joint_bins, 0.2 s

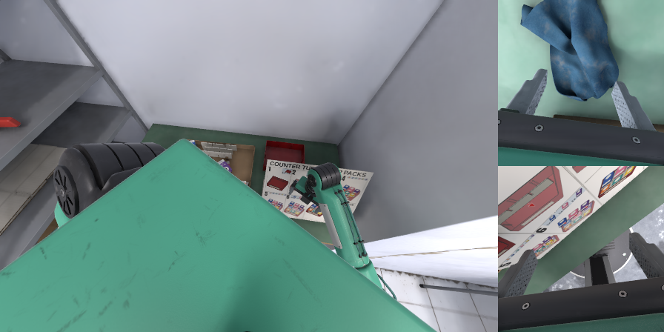R joints 24 5 -52 106 24 -115 60, 423 24 1011, 0 0 -100, 0 -100 0, 110. L joints -42 24 56 90 46 -82 70, 61 719 897, -1 1 -100, 86 50 0, 78. Torso joints 881. Base. Camera 104 47 1657, 40 33 -85, 64 -77 0

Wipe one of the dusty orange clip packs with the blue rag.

128 128 128 128 128 128 128 255 135 127 124 113 125 139 124 181 128 128 128 128
